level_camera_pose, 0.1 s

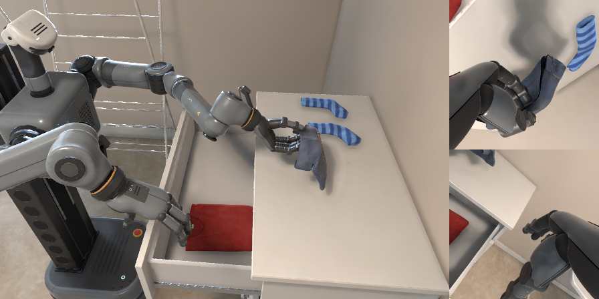R -140 569 405, 0 100 0, 100 0 -8, 96, tips 17 -13 122, 29 106 123, 6 107 125, -18 107 121. L 209 601 733, 99 -8 -9, -8 -100 2, 16, tips 18 -31 123, 25 -63 125, 6 -63 124, -14 -60 121. Camera 931, 0 67 74, 100 1 0
R465642351500600500600500492096t500500500i500500500m500500500r500500500 L552650433599492491492400502016t500500500i500500500m500500500r500500500

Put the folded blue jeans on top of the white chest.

L552650433599491491492400503002t502471488i498519493m500509495r500505498
